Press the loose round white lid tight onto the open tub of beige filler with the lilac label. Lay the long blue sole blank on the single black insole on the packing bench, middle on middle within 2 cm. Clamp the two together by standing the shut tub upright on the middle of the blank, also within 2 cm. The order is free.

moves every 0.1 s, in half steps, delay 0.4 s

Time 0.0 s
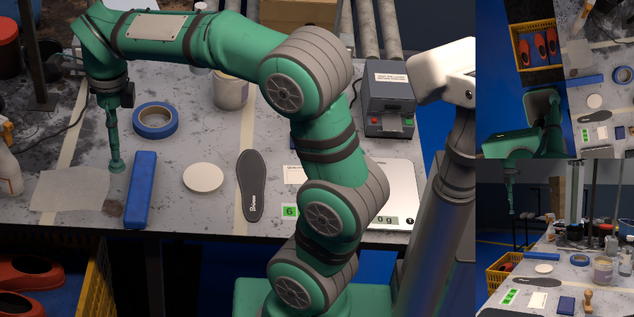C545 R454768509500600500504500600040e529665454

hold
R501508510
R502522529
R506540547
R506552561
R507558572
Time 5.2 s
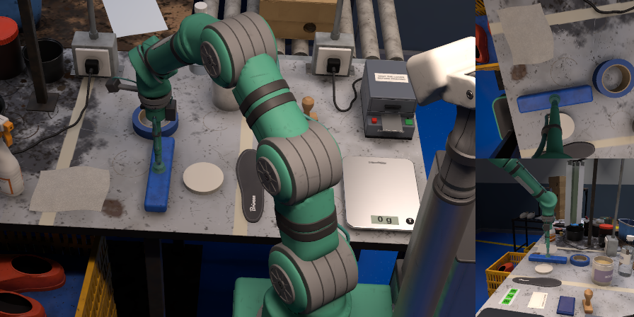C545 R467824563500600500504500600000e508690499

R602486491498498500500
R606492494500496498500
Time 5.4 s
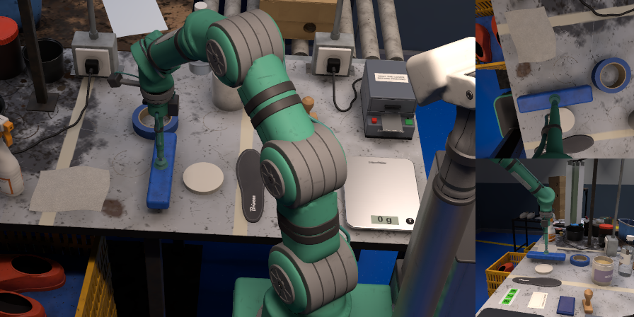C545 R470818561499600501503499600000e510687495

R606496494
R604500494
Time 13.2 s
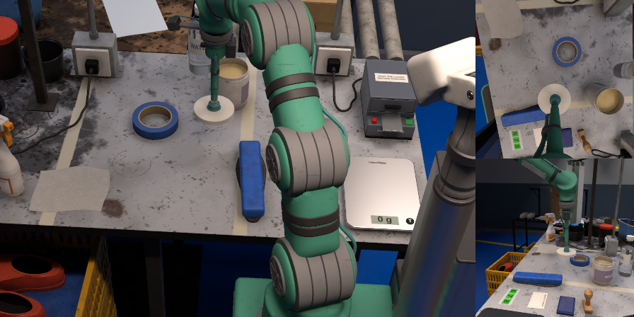C545 R499803594499600503498497600000e523688507

R504492527
R502496512500500500500
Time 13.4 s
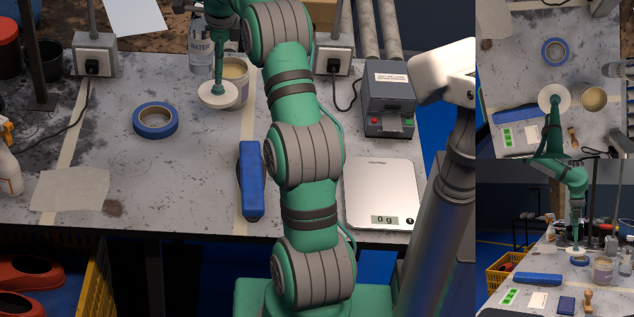C545 R500800604499600503498497600000e523693514

hold
hold
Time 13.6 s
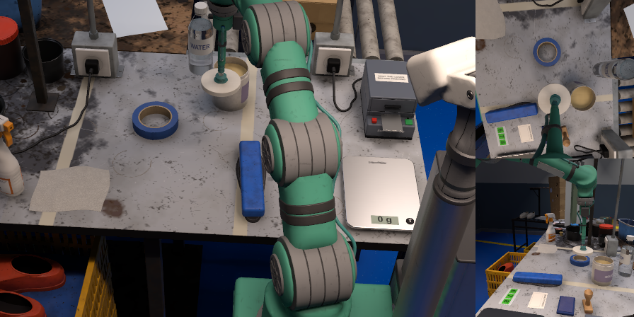C545 R502798612499600503498497600000e523697519

hold
R504500519502500498500
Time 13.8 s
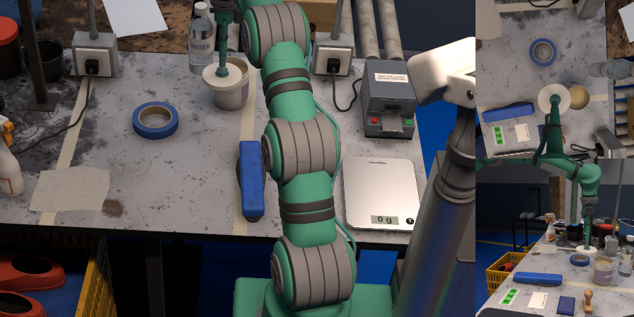C545 R502797615499600504498496600000e523699521

R509502538
R515506554
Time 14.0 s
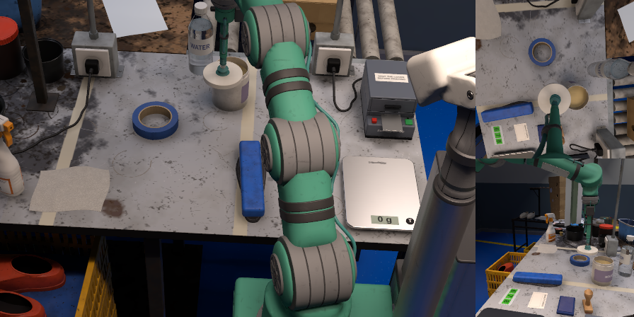C545 R503797615499600503498497600000e523700521

R518506565
R516512561502500498500
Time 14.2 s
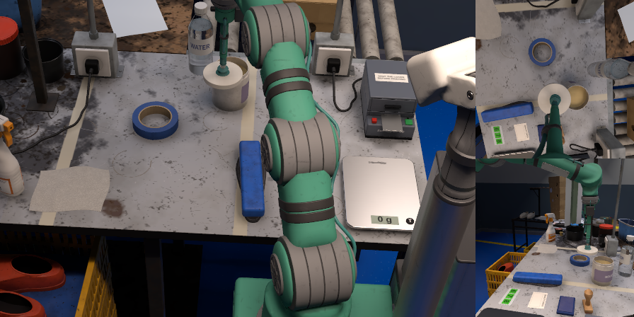C545 R503797615499600504498496600000e523700521

R512516548
R506518529
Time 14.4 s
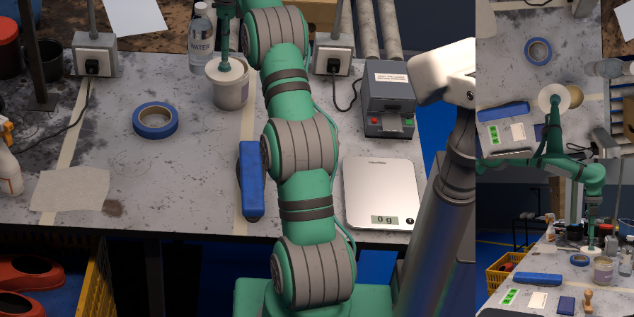C545 R504797620500600504498496600000e523703524

R502518514
R501518506
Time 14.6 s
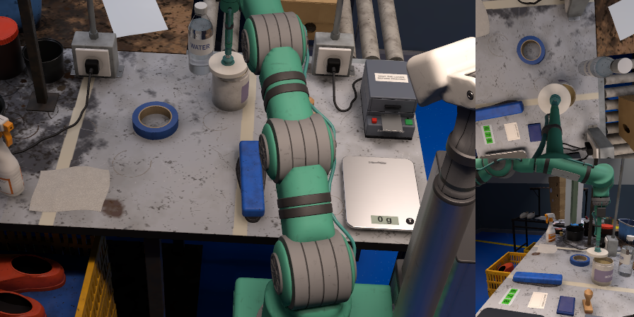C545 R506798627500600503498497600000e524710530

R499514504
R500512502
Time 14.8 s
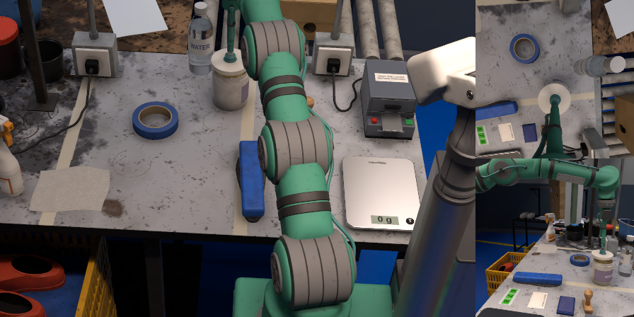C545 R507800632501600504498496600000e524717534

R500510502
R502506502
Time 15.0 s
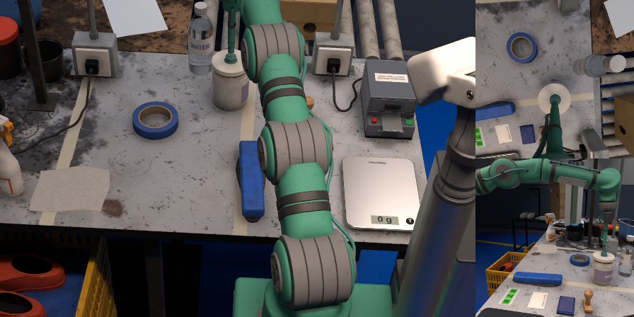C545 R508802633501600505498495600000e524719535

R503502504
R503500508
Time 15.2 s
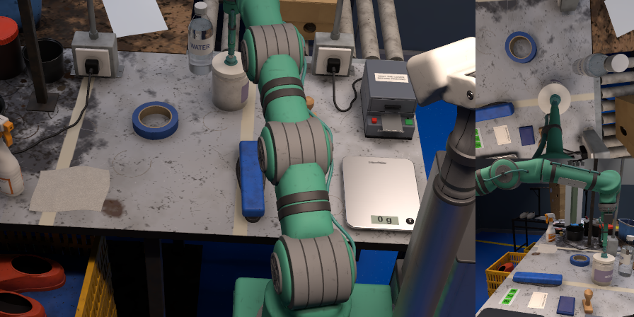C545 R508804633501600505498495600000e524720535

R499502508
R495502505
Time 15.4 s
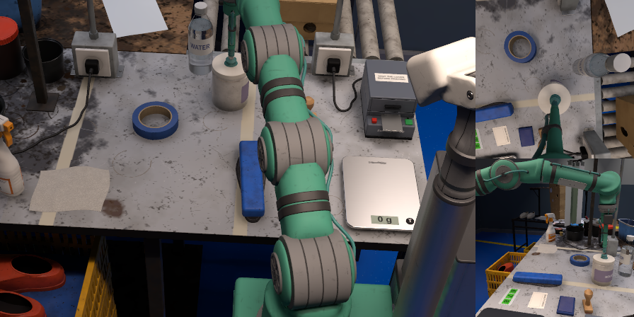C545 R508805633501600505498495600000e524720535

R492500499
R494502497
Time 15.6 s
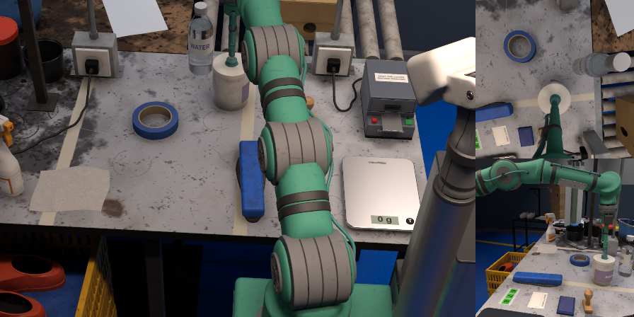C545 R508805634501600505498495600000e524721536

R500504498
R502504500
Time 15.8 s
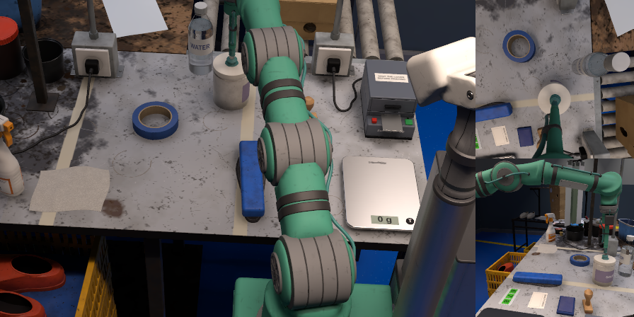C545 R508805634501600504498496600000e524722536

hold
hold
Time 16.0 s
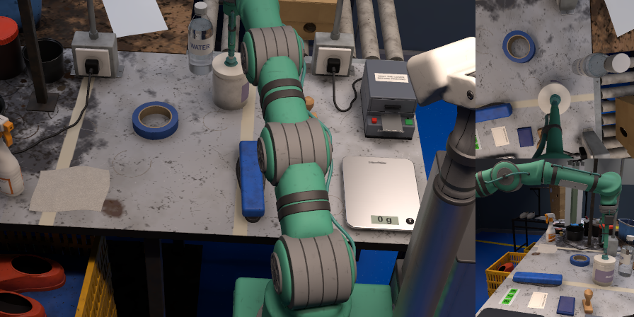C545 R508805634501600505498495600000e524722536

R500502502
R500508502
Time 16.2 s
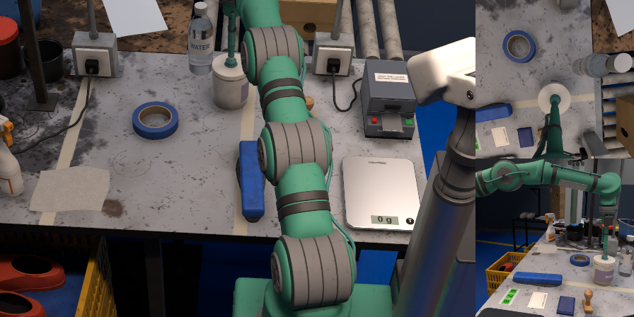C545 R508806634501600505498495600000e524722536

R498512500
R498518500
R500522500
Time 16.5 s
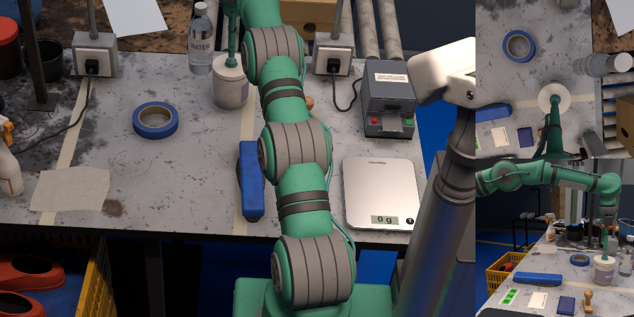C545 R508806634501600505498495600000e524722536

R500526500
R500526500
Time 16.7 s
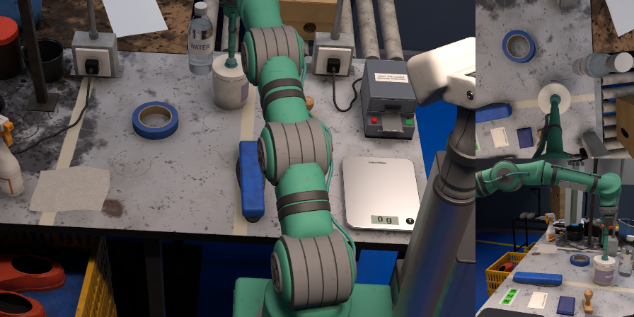C545 R508806634500600505498495600000e524722536

R500528500
hold
